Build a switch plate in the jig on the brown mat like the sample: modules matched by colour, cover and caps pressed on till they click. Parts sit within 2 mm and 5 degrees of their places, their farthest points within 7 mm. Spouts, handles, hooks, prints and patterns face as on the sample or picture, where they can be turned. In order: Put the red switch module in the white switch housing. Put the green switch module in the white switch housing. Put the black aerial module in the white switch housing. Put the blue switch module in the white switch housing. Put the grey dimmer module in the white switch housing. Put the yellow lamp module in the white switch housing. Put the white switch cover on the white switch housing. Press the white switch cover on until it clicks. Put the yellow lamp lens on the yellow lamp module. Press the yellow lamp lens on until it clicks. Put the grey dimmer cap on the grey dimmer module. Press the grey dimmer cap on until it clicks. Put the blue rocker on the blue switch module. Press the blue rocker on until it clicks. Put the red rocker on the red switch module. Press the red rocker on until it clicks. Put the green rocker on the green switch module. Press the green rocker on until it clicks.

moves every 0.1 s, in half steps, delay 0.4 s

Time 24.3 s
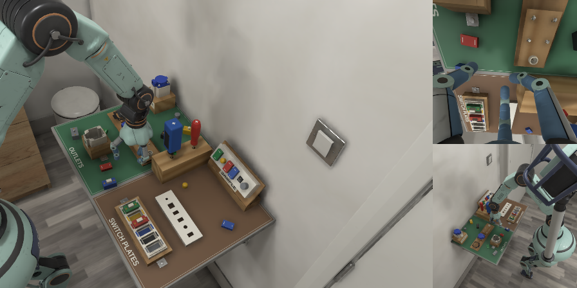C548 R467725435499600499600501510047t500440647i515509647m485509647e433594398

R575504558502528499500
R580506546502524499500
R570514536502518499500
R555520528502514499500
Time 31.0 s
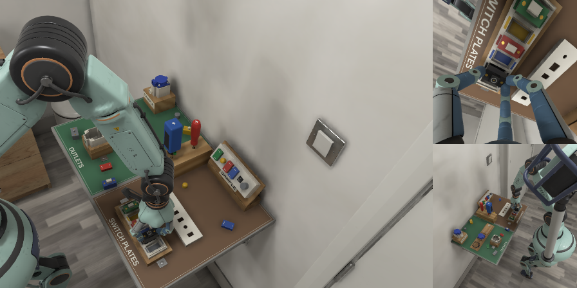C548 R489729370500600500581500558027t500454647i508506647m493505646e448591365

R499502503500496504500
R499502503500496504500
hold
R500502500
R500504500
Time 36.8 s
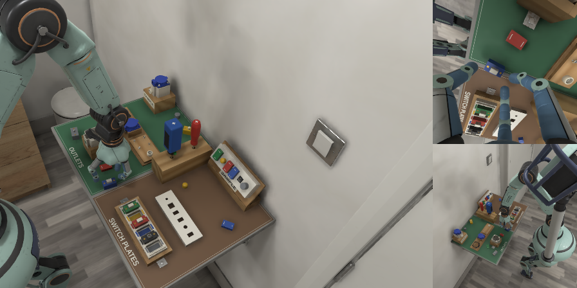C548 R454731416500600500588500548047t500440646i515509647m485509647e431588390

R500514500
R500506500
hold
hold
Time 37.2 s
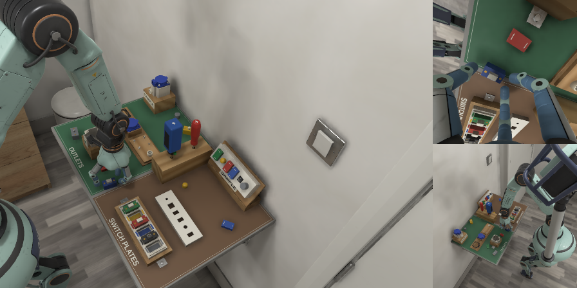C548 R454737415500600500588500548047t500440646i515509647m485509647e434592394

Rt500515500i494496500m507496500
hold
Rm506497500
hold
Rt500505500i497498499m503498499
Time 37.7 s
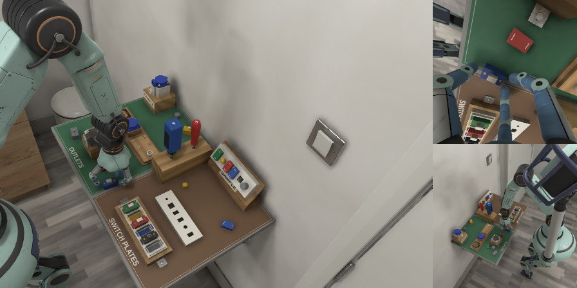C548 R454737415500600500588500548047t500440646i515509647m485508647e435593394

Rt500508500i496497498m504497498
Rt500510500i495496498m505496498
Rt500511499i494495497m505495497
Rt500511499i494493496m505494497
Rt500511498i494492495m505493496
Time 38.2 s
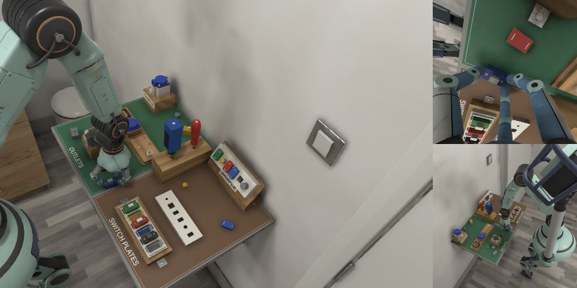C548 R454737415500600500588500548030t500453647i510506647m491506647e435593394

hold
hold
R500488500
R502472499
R504450491
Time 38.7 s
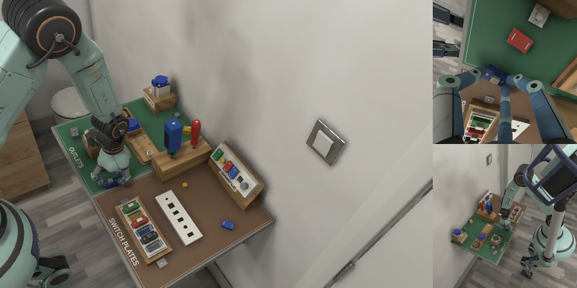C548 R454737415500600500588500548028t500455647i508506647m491506647e435593394

R510434479
R520434460498498501500
R530448444498496501500
R538468429500494500500
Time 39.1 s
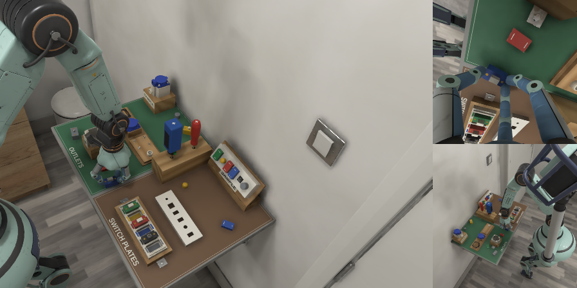C548 R454733415500600500588500548028t500454647i508506647m492506647e432589390

R544484419500494500500
R548494414497494499500
R552500417497492499500
R562502423497492499500
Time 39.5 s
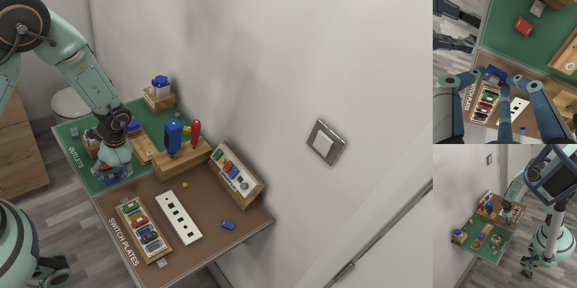C548 R459720405500600500587500550028t500454647i508506647m492506647e427581378

R567502434500494500500
R565510448500494500500
R560518464497496499500
R544534480497498499500
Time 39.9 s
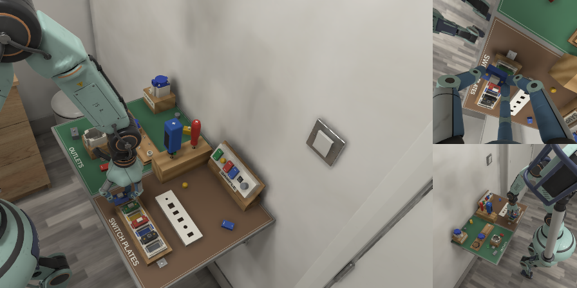C548 R469719387500600500584500554028t500454647i508506647m492506647e431581370

R526544489
R511540494
R504526498
R500512500
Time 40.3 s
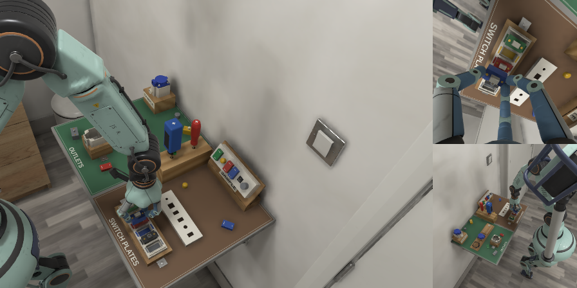C548 R482721377499600500582500557028t500454647i508506647m492506647e438584368

hold
hold
hold
hold
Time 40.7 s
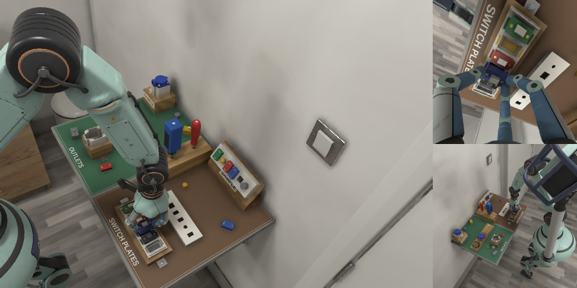C548 R485729375499600500582501558028t500454647i508506647m492506647e446590369

R498500501500498500500
R498502501498494501500
R498502501496494502500
R500504500
R500506500
R500506500
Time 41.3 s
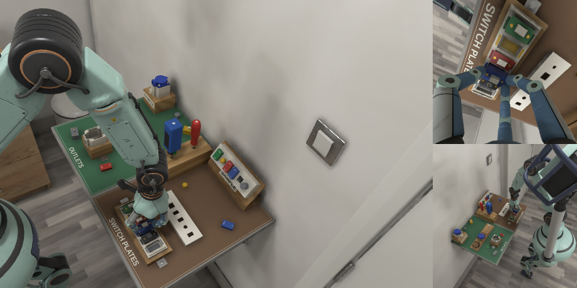C548 R485729376500600500581500559028t500454647i508506647m492506647e446590369

R498506501
R500508500
R500510500
R500510500
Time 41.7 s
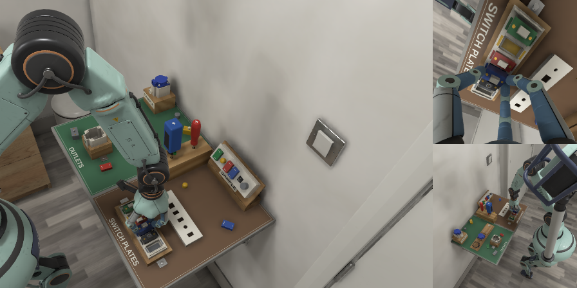C548 R485730376499600498580502560028t500454647i508506647m492506647e446591369

R500508500
hold
R500502500
hold
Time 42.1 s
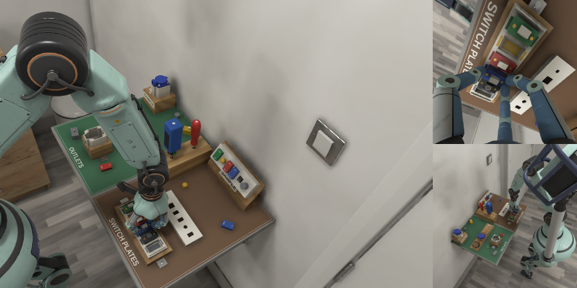C548 R485732376499600498580502560027t500454647i508506646m492506647e448592370

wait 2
Rt500480499i510506499m492505500
Rt500467496m490506499
Rt500465494i510506499
Rt500488498i506503501m495503500
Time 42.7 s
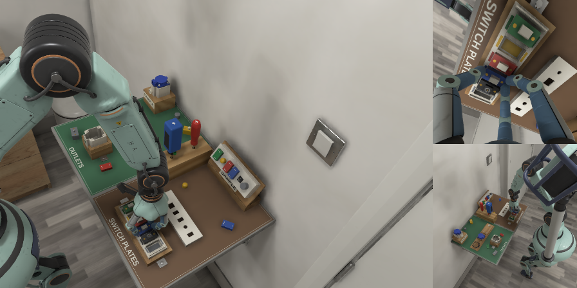C548 R485733376499600498580502560027t500454647i508506646m492506647e448593370

Rt500509502i500499501m500499501
Rt500517504m502498501
Rt500513502i497498501
hold
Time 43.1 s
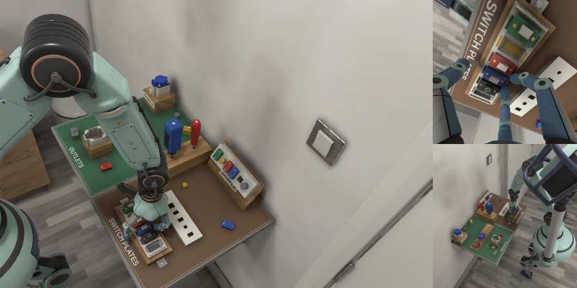C548 R485733376499600498580502560062t500423643i517511645m483510646e448593370

Rt500503500i499499500
hold
hold
R500486500
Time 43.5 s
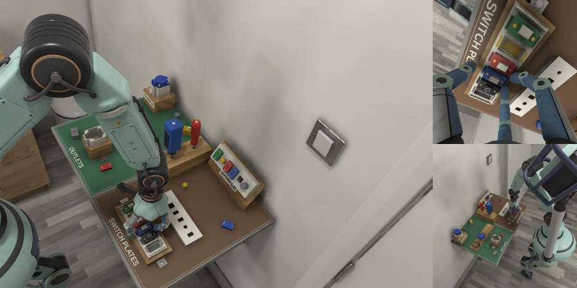C548 R485733376499600498580502560048t500439646i515509647m485509647e448593370

R497468504
R488454511500496500500
R473450521500488500500
R452454538500480500500
R433464553500474500500
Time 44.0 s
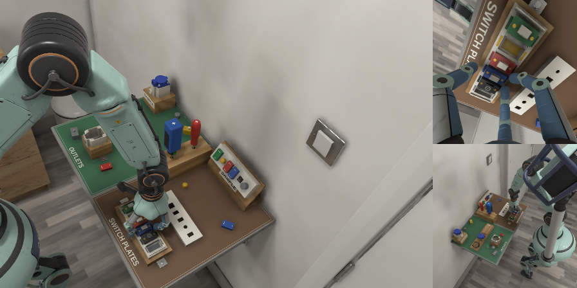C548 R485731376499600498580502560047t500440647i515509646m485509647e447592370

R424474562500470500500
R419482566501468502500
R419490566501468502500
R419494565503468501500
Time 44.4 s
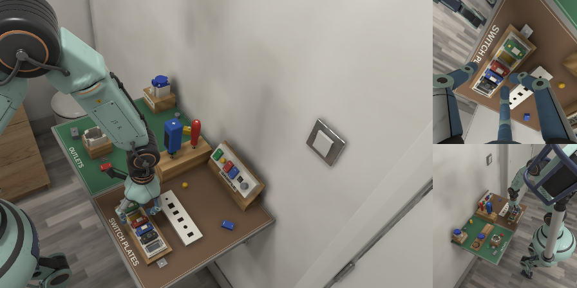C548 R475720384500600498571502571047t500440647i515509646m485509647e434583371

R416498568503466501500
R416500568501466502500
R417500570501466502500
R421500570501466502500
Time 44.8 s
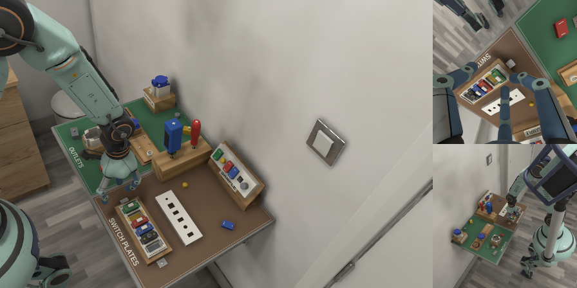C548 R457717398501600498552501586047t500440647i515509646m485509647e423578375

R420502573501466502500
R424502575502466504500
R428502578504466503500
R430500581503466501500
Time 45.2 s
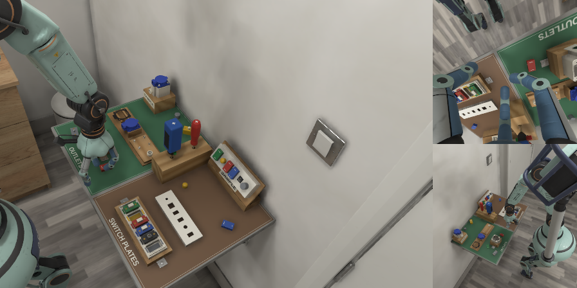C548 R439717414501600498528501596047t500440647i515509646m485509647e416578381

R436502585501466502500
R440502589501466502500
R449502594501468502500
R458506598501468502500
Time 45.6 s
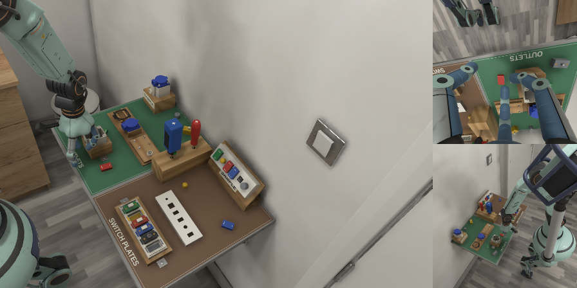C548 R423717430501600499502501600047t500440647i515509646m485509647e411579389

R465516594501470502500
R471528587501474502500
R478544566503480501500
R487552540503488501500
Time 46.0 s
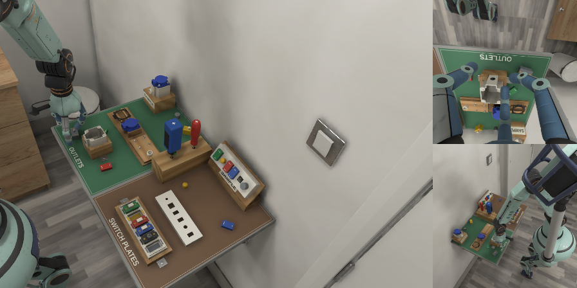C548 R412717451501600499477501597047t500440647i515509646m485509647e406585401

R495544521503494501500
R499528507
R500514500
hold
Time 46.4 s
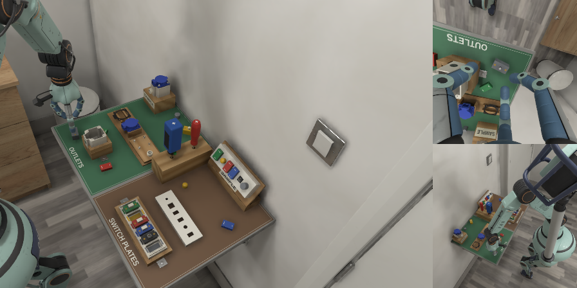C548 R407726466500600499463501593047t500440647i515509646m485509647e405594414

hold
hold
hold
R500512500
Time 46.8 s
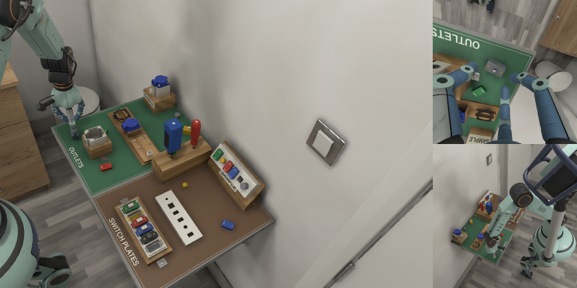C548 R407730467500600500462500592047t500440647i515509646m485509647e405597417

R498524501
R498530501
R500528500
R500522500
R500514500
hold
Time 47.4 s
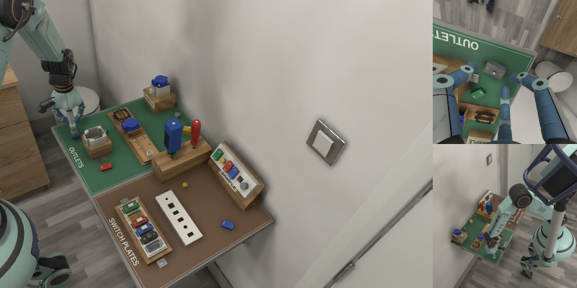C548 R407733467500600500462500592047t500440647i515509646m485509647e405598418

hold
hold
Rt500515500i493496500m507496500
hold
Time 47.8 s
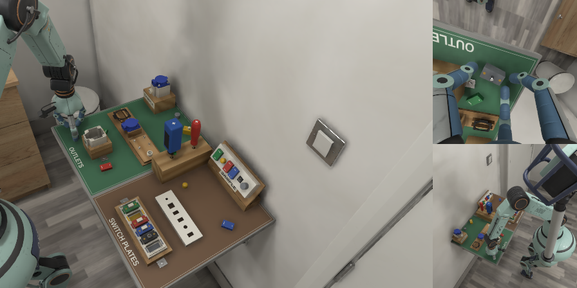C548 R407738467500600500462500592047t500440647i515509646m485509647e405602421

hold
Ri497498500
Rt500505500i497498500m503498499
Rt500507499i497497499m503497498
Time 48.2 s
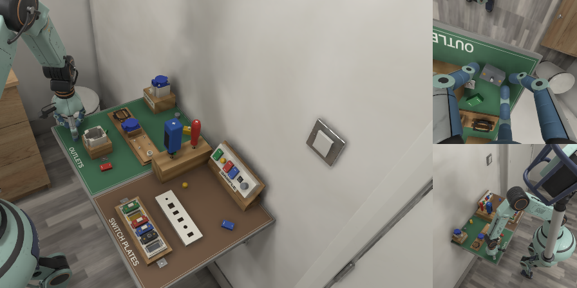C548 R407738467500600500462500592034t500450647i511507647m489507647e406602421

Rt500509499i496495499m504496498
Rt500510498i496494497m504495497
Rt500511499m504494497
Rt500512498i496493495m504493496
hold
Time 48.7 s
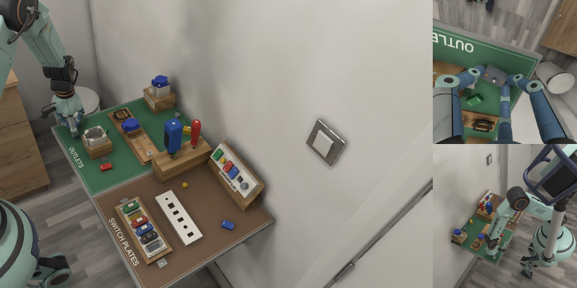C548 R407738467500600500462500592029t500454647i509506647m491506647e406602421

hold
R500486500
R502466499
R505442493498502501500
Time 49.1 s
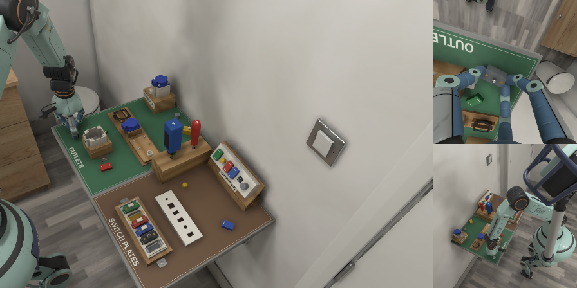C548 R407738467500600500462500592028t500454647i508506647m492506647e405602421

R511422483498506501500
R522420468500512500500
R532430454500516500500
R542442438500522500500
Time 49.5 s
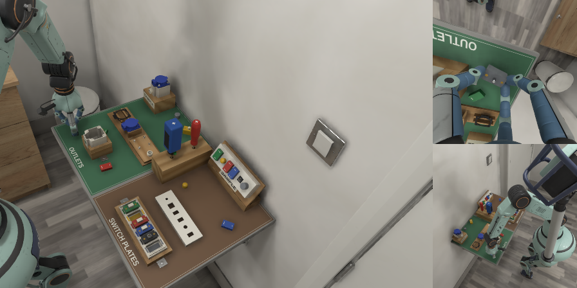C548 R407730466500600500462500593028t500454647i508506646m492506646e405597417

R550456427498526501500
R556472421498528501500
R558484416497528499500
R558492416497528499500
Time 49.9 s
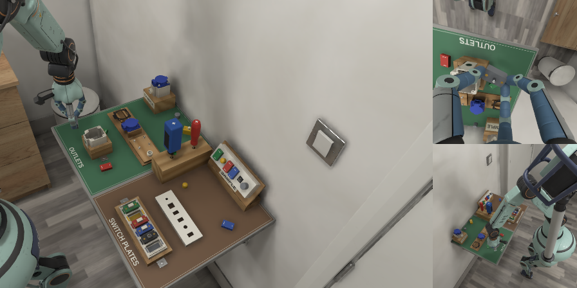C548 R413716458500600501472499596028t500454647i508506646m492506646e406588406

R561496414499530498500
R561500414499530498500
R562500416500530500500
R565500417498530501500
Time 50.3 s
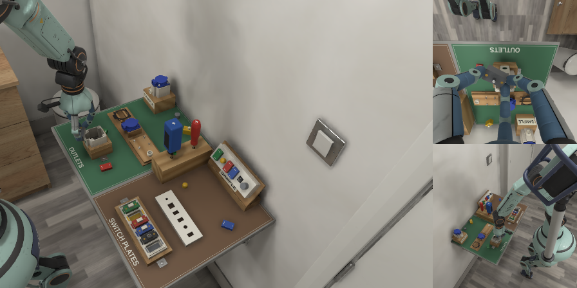C548 R425710440500600500492500600028t500454647i508506646m492506646e410580391

R566500419497530499500
R569500419499532498500
R571500423499532498500
R572500422497530499500
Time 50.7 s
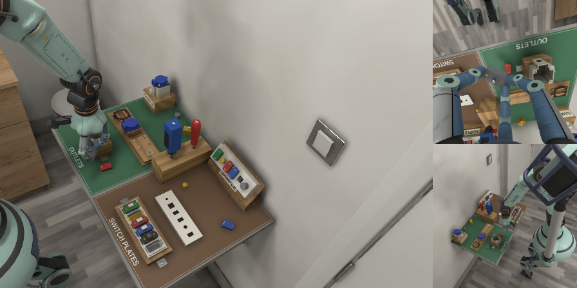C548 R440710419499600501518500598028t500454647i508506646m492506646e414576378

R575502423497530499500
R577502427497530499500
R577502427497530499500
R579502426499530498500
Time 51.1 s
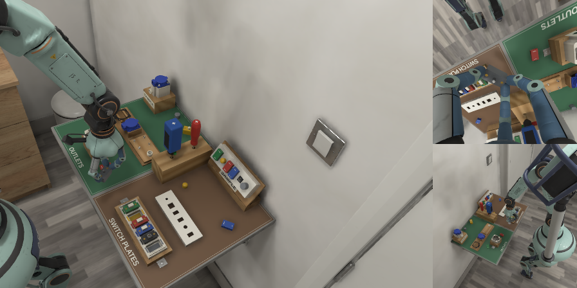C548 R455710402499600501541500591028t500454647i508506646m492506646e417575372

R580506427499530498500
R579514430497530499500
R578524433497530499500
R570538439499526498500
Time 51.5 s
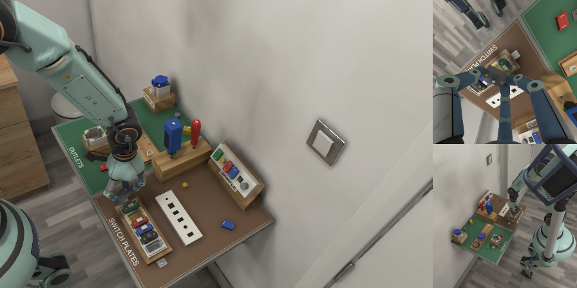C548 R469710387499600501558500581028t500454647i508506646m492506646e422577369

R558550447499522498500
R541558461497516499500
R525560478497508499500
R510548493499504498500
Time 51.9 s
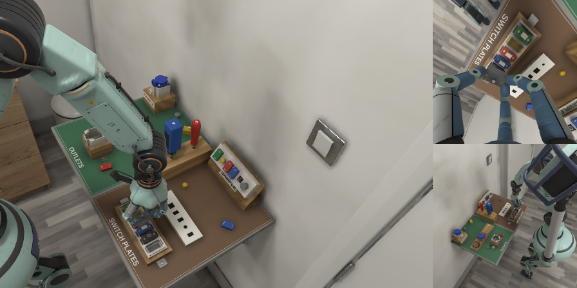C548 R486714372499600501575500566028t500454647i508506646m492506646e433581365

R504530498
R500514500
hold
R500500500
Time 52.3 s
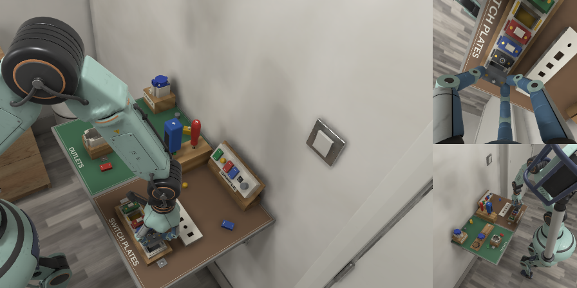C548 R493727364499600500581501558028t500454647i508506646m492506646e448591363

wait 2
R500502500
R498504501496500502500
R498506501
R498506501
R500506500
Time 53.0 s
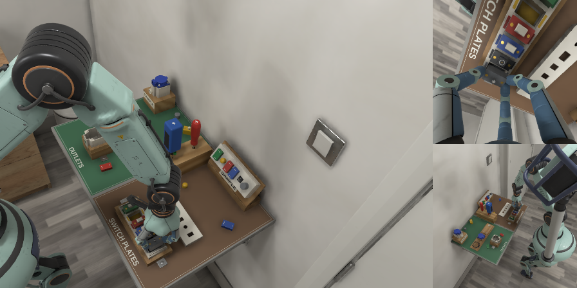C548 R493729364500600500582500558028t500454647i508506646m492506646e449592363

R500506500
R500506500
R500508500
R500508500
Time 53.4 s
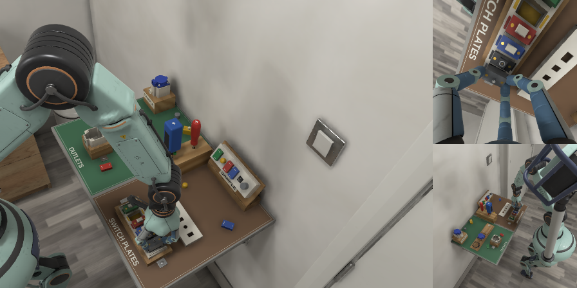C548 R493730364499600498582502558028t500454647i508506646m492506646e450593363

R500506500
R500504500
R500504500
hold
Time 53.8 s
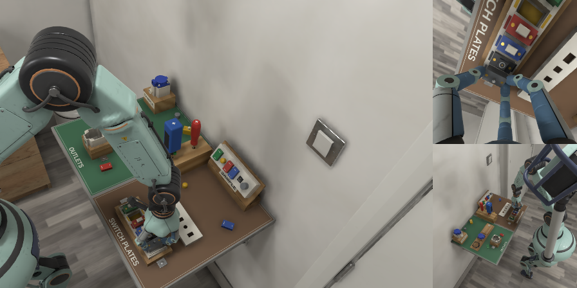C548 R493732364499600498582502558028t500454647i508506646m492506646e452594363

hold
hold
Rt500480499i510506499m490506499
Rt500467496
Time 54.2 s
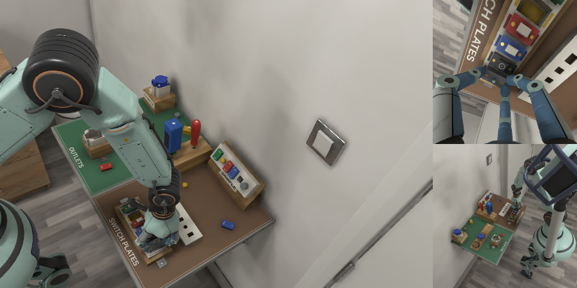C548 R493733364499600498582502558028t500454647i508506646m492506646e452595364

Rt500466494i510506499m490506499
Rt500488498i506503501m494503501
Rt500509502i500499501m500500501
Rt500516504i497498502m502498502
Rt500513503m503498501
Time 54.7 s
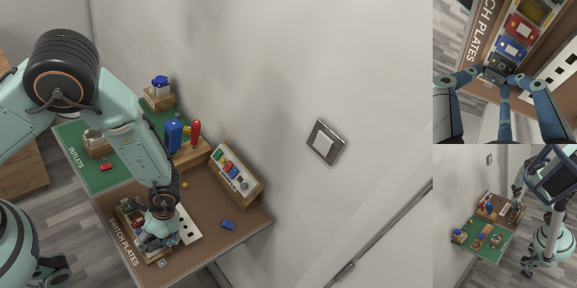C548 R493733364499600498582502558053t500432645i515509645m485509645e452595364

Rt500507501
Rm502498500
hold
Rm501499500
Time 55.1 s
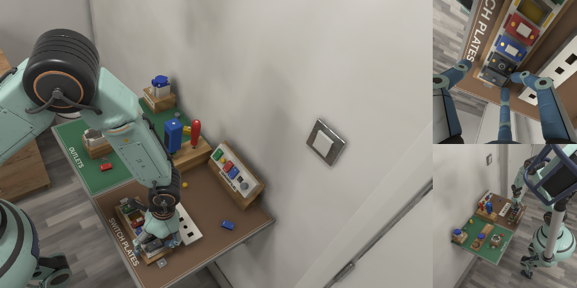C548 R493733364499600498582502558053t500435646i517510646m483510647e452595364

hold
R498498501m501499499
R498486501m500499500
R498468501501498502500
R497444508500494500500
R493430522500488500500
